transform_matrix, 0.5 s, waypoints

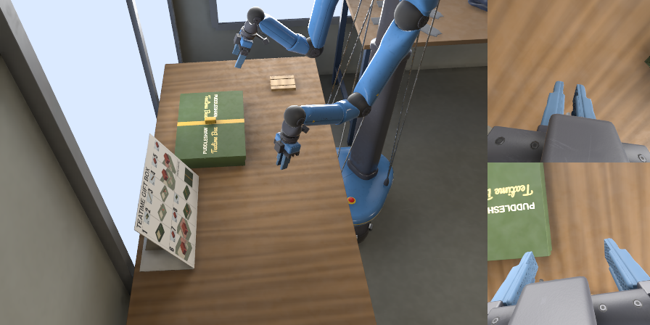R 440 -383 204, 37 -17 -91, -42 -91 0, 94. L 603 216 142, 21 0 -98, 0 -100 0, 16. Base. Camera 1256 1113 1397, -32 -58 -75, -85 52 -4
right matrix: 0.831 -0.417 0.368 0.440 -0.380 -0.909 -0.172 -0.383 0.406 0.003 -0.914 0.204; gripper: 0.094
left matrix: 0.978 -0.004 0.211 0.603 -0.004 -1.000 0.002 0.216 0.211 -0.002 -0.978 0.142; gripper: 0.016
base: 0.000 0.000 0.000

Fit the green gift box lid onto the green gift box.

right matrix: 0.831 -0.417 0.368 0.442 -0.381 -0.909 -0.172 -0.384 0.406 0.003 -0.914 0.203
left matrix: 0.978 -0.004 0.211 0.604 -0.004 -1.000 0.002 0.216 0.211 -0.002 -0.978 0.142; gripper: 0.056
